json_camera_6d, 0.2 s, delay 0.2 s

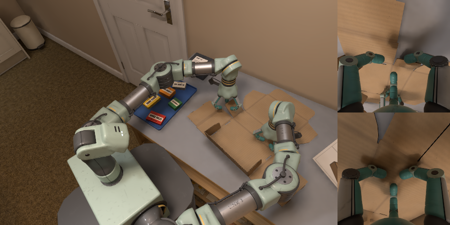R 441 133 1064, 13 57 81, -80 55 -25, 31, tips 0 -26 129, 20 10 127, -20 11 129. L 275 -28 1148, 11 68 72, 22 -73 65, 46, tips 0 33 132, 27 -15 133, -26 -15 133. Base. Camera 978, -14 -60 -79
{"right": {"position": [0.441, 0.133, 1.064], "rotation": [0.589, 0.617, -0.522, -0.798, 0.547, -0.254], "gripper": 0.031, "thumb": [0.000, -0.026, 0.129], "index": [0.020, 0.010, 0.127], "middle": [-0.020, 0.011, 0.129]}, "left": {"position": [0.275, -0.028, 1.148], "rotation": [-0.969, -0.088, 0.233, 0.222, -0.727, 0.650], "gripper": 0.046, "thumb": [0.000, 0.033, 0.132], "index": [0.027, -0.015, 0.133], "middle": [-0.026, -0.015, 0.133]}, "base": [0.000, 0.000, 0.000]}

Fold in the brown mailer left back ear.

{"right": {"position": [0.440, 0.142, 1.073], "rotation": [0.592, 0.616, -0.520, -0.798, 0.540, -0.267], "gripper": 0.043, "thumb": [0.000, -0.030, 0.132], "index": [0.026, 0.015, 0.132], "middle": [-0.025, 0.015, 0.132]}, "left": {"position": [0.271, -0.038, 1.143], "rotation": [-0.938, -0.081, 0.337, 0.291, -0.710, 0.641], "gripper": 0.042, "thumb": [0.000, 0.026, 0.131], "index": [0.027, -0.015, 0.133], "middle": [-0.026, -0.015, 0.133]}, "base": [0.000, 0.000, -0.001]}
